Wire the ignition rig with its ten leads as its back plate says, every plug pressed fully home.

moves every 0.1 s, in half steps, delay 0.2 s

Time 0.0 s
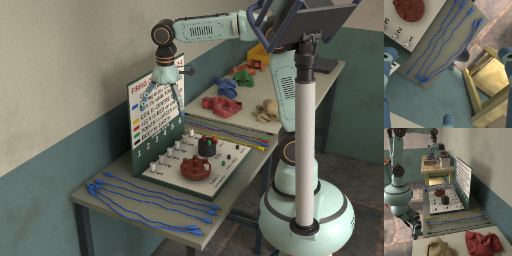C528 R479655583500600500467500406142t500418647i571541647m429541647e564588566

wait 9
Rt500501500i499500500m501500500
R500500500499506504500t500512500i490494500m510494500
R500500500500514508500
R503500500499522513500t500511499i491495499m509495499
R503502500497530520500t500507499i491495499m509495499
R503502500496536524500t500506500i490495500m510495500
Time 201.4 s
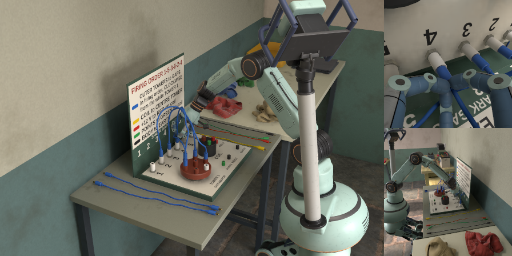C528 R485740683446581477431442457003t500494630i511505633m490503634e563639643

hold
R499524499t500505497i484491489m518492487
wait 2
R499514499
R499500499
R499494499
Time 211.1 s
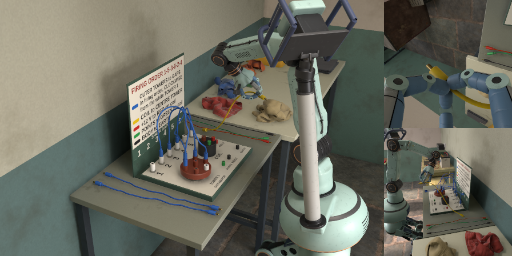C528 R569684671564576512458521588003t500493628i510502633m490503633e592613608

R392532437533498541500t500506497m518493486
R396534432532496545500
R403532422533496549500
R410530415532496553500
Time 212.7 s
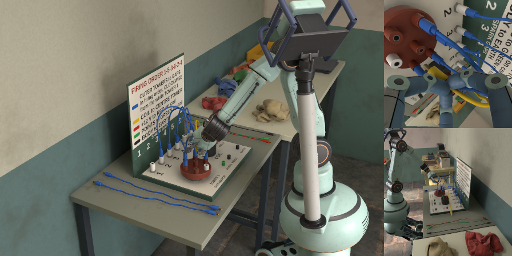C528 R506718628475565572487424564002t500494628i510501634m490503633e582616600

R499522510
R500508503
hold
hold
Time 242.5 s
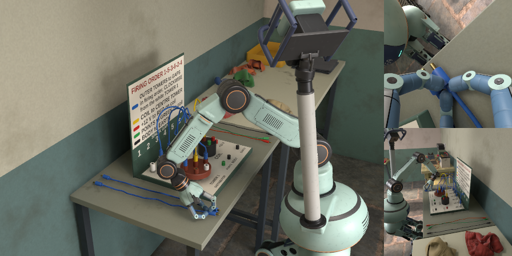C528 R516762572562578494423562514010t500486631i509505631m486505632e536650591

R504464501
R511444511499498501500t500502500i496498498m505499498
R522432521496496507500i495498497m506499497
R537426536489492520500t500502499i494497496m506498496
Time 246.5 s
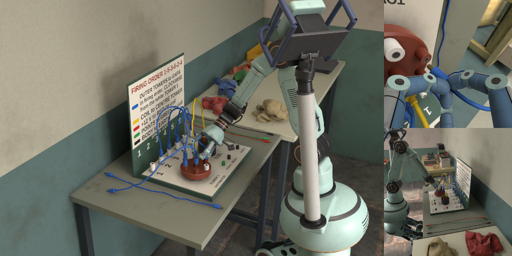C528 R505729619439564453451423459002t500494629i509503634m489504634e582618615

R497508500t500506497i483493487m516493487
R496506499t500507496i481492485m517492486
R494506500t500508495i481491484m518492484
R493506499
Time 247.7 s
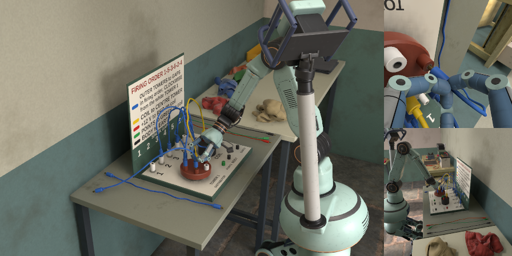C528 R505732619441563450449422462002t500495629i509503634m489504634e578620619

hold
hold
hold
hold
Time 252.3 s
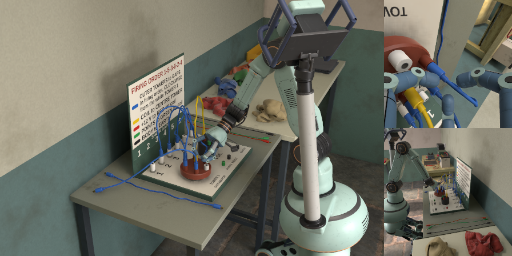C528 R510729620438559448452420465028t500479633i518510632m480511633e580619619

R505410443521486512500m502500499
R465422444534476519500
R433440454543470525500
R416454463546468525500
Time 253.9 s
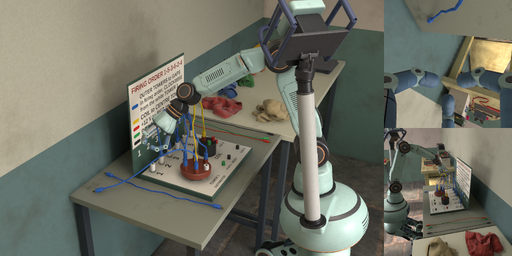C528 R455703598436574478543511410028t500478632i519511632m481511632e575618606

R411538500552464509500
R417546503550466506500
R418556507552464503500
R424562512552464503500
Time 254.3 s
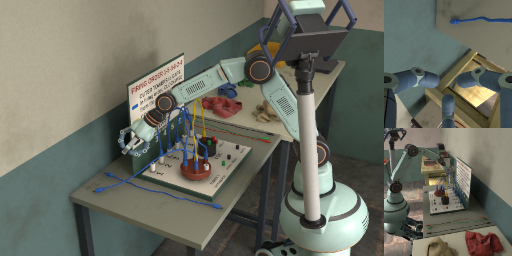C528 R435710597436576490563544436028t500478632i519511632m481511632e558628604

R431570517552464501500
R438580521551466499500
R442590525548470499500
R448594528535478498500
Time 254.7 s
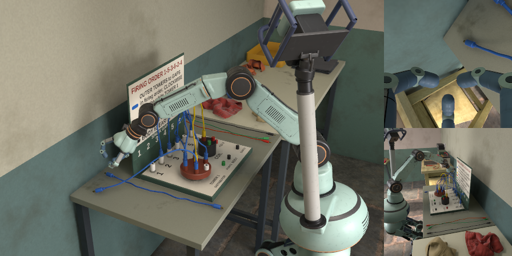C528 R419723600436577502575562475028t500478632i519511632m481511632e542642601

R455598529521486498500
R469592526
R485580519503500500500
R497562511
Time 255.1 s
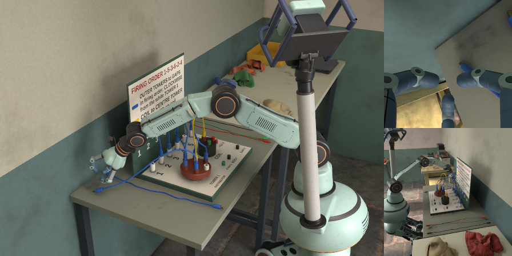C528 R409740604437577509577564500028t500478632i519511632m481511632e530659600

R504544504
R504520501
hold
hold
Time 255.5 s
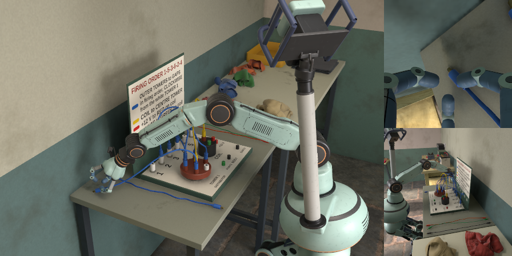C528 R408754607437577510577564501028t500478632i519511632m481511632e526667601

hold
R503514503
R506528506500502500500
R503532506
R501526504
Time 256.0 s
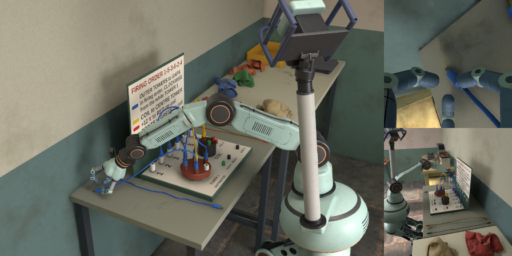C528 R408754607436577510577564501028t500478632i519511632m481511632e526668601

R501516501
hold
hold
Rt500505500i496498500m504498500
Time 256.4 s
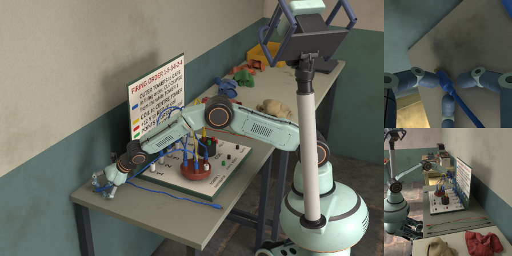C528 R409760608437577510577564500027t500478632i519511632m481511632e525670601

hold
Ri496498500
Rt500504500i496498500m504498500
Ri496498500m503498500
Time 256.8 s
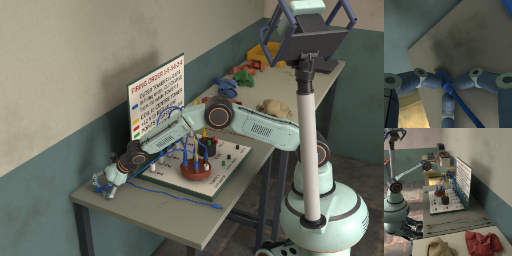C528 R409761608437577510577564500020t500483632i516509632m484509632e525670601

Rt500501500i496498500m504498500
Rt500498500i496498500m504498500
Rt500502499i497499498m502498499
Rt500507496i491495493m508495494
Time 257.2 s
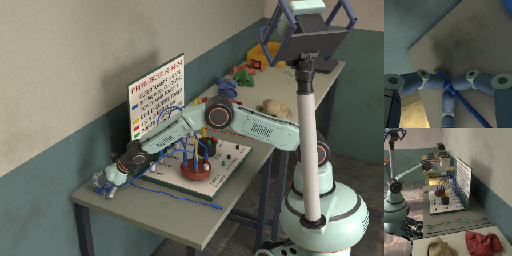C528 R409761608437577510577564500014t500485633i512507633m487508632e525670601

Rt500512492i486492487m514492488
Rt500513491i484490485m516491485
Rt500511493i485491487m516492487
Rt500507497
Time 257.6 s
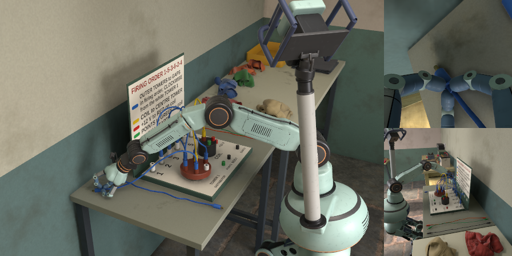C528 R409760608436576510577564500008t500489629i510505631m489506631e525670601

Rt500506499i484493488m515493489
Rm516493488
Rt500506498i483492487
hold
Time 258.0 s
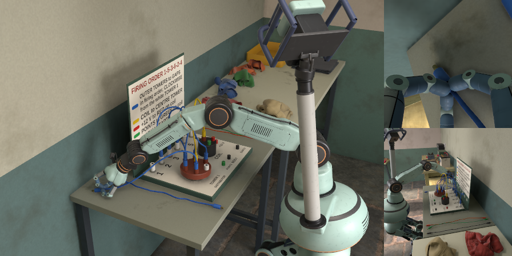C528 R409761608437577510577564500003t500494626i510504631m489504631e525670601

Rm517492486
hold
hold
Rt500507497i482492485
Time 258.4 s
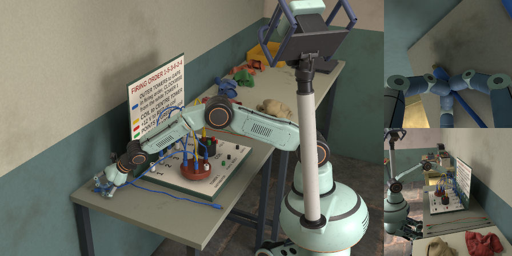C528 R409761608437577510577564500003t500494627i510504632m489504632e525670601

hold
hold
hold
R500498500m518492485
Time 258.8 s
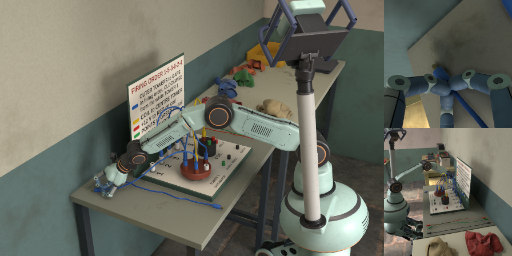C528 R409761608437577510577564500002t500495627i510504633m489504632e525670601

Rt500502499i486494489m513494489
R500498500t500493503i497500496m503500496
Rt500486505i506505500m495505500
Rt500485505i508507500m493507500
Rt500487504i508507501m492507501
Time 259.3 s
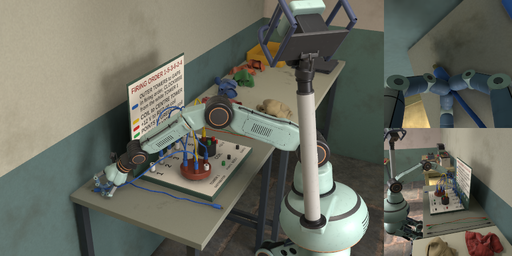C528 R409760608437577510577564500003t500494628i510504632m489504632e525670601

Rt500495501i504503501m496503501
Rt500499500
Rt500502499
Rt500502500
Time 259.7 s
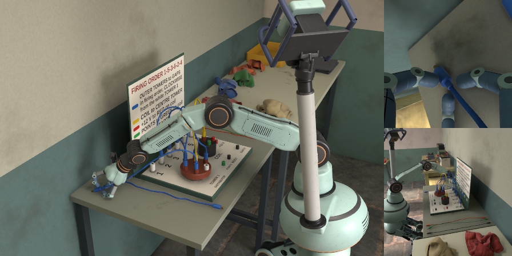C528 R409760608437577510577564500026t500478633i518510633m482511632e525670601

hold
Rm500499500
hold
hold
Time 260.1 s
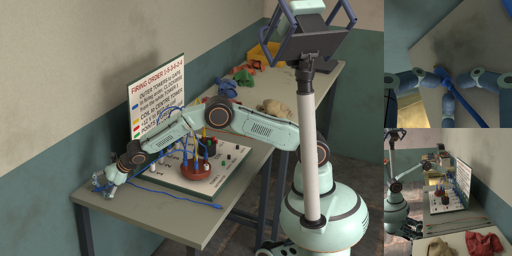C528 R409760608437577510577564500025t500480633i518510633m482511633e525670601

hold
R496508504494500500500
R493514507490500502500
R494512506493500502500
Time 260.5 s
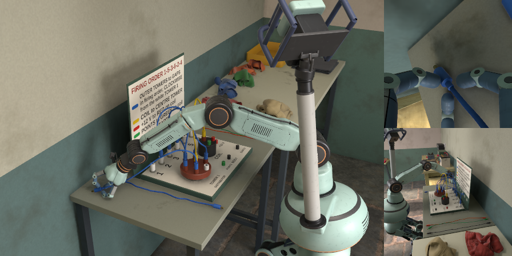C528 R409760608437577510577564500025t500480633i518510633m482510633e525670601

R499508504
Rm501503501
hold
hold
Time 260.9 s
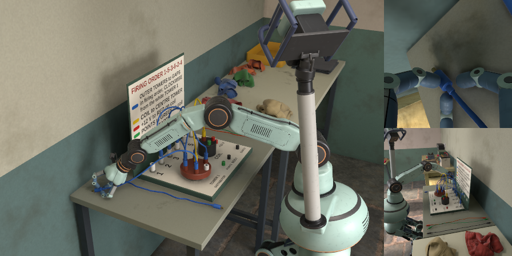C528 R408761609436577506577564497024t500480633i518510633m482508632e524672603

R499504501t500505500i495497500m505501501
Rm505500501
Rt500502500m505499500
R499506501t500498500i495497500m506499500
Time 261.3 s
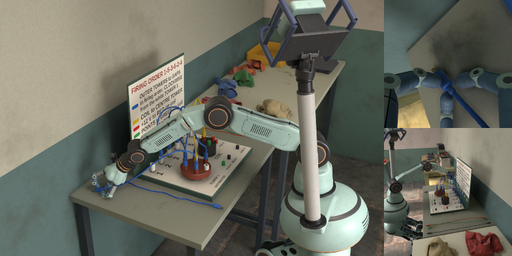C528 R408761609436577506577564497023t500481633i517510633m482508633e524672603

Rt500497500i495497500m506499500
R499506501t500500499i499500499m502501499
Rt500506496i494497494m507498494
Rt500512494i488494489m513495490
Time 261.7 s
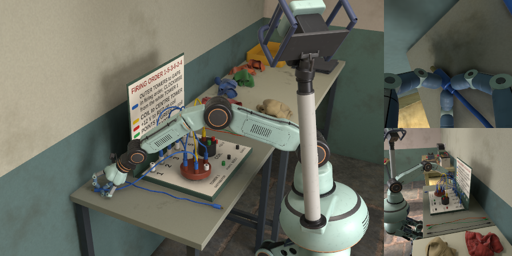C528 R408762609436577506577564497014t500482633i511506634m488505633e524672603

Rt500512493i485492487m515493488
Rt500508496i487493490m514494490
Rt500505499i485492488m515493488
Rt500505500i484494489m516495489
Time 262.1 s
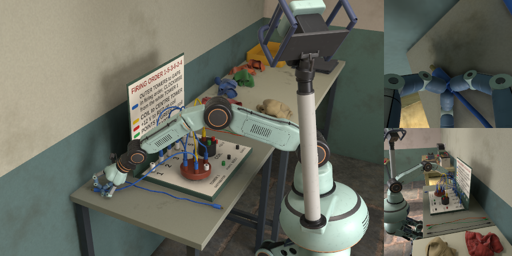C528 R408762609436577507577564497005t500491627i510504631m489503631e524672603

Rt500505499i484494488m517494488
Rt500506499i483493487
Rt500506498i482493486m518494486
hold
